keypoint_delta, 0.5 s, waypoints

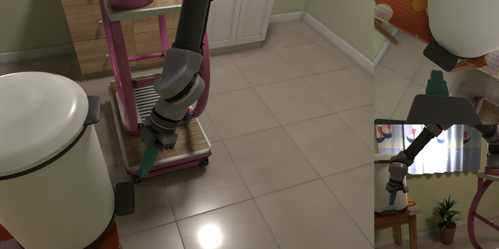R -96 603 422, -36 89 -28, -64 -2 77, 0. Camera 1471, 1 72 70, 100 -2 0

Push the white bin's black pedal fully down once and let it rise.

R492511490494498498496498499
